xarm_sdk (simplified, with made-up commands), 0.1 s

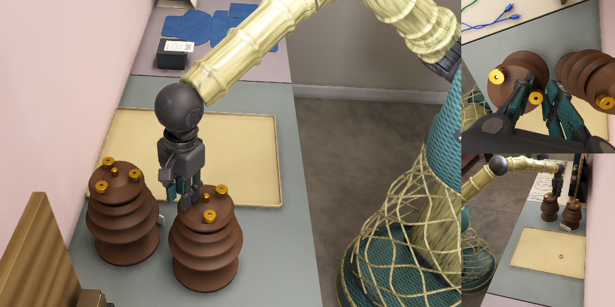R 949 -143 1065, 0 0 -100, 43 -90 0, 26. Base. Camera 1189 420 1765, -39 -62 -69, -87 49 5
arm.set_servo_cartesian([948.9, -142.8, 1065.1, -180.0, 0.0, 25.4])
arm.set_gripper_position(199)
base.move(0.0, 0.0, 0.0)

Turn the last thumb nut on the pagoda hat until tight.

arm.set_servo_cartesian([950.6, -149.5, 1064.7, -179.9, -0.1, -4.2])
arm.set_gripper_position(155)
